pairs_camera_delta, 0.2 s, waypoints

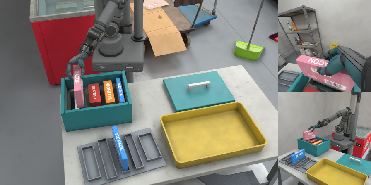R -274 -68 1279, 15 98 -13, -98 13 -12, 25, tips 13 20 104, 18 58 105, 3 59 105. Base. Camera 1072, 0 -71 -71

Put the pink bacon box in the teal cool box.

position x=-1 y=+22 z=+22 rotation rx=-0.5 ry=+0.2 rz=-0.1 grip=-15 thumb thumb_x=+3 thumb_y=+13 thumb_z=-3 index index_x=-1 index_y=-9 index_z=-3 middle middle_x=+0 middle_y=-3 middle_z=-1 | base forward=+0 left=+0 turn_left=+0.0
